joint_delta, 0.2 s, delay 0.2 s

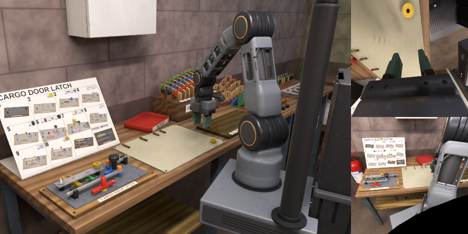R joints 39 12 123 0 46 69, 342 -231 108, 0 0 -100, -95 33 0, 40. Torso joints 510. Base. Camera -83 941 562, 40 -86 -33, -90 -43 3

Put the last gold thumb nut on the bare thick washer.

R596565471494463377500 B500500500
